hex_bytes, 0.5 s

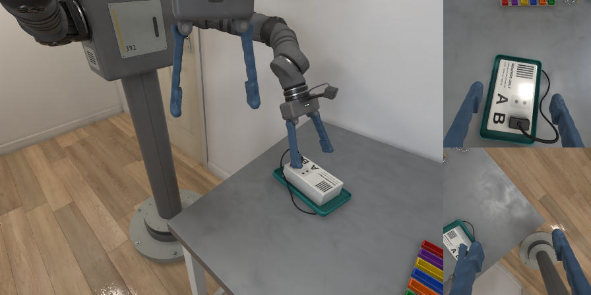R -13 159 339, 0 100 -5, -98 -1 -21, 110. L 244 400 504, 29 85 -43, -85 2 -53, 108. Camera 511, -1 59 81, 100 2 0

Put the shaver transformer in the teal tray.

8008008008008008001CC7F588A57C80080080021D
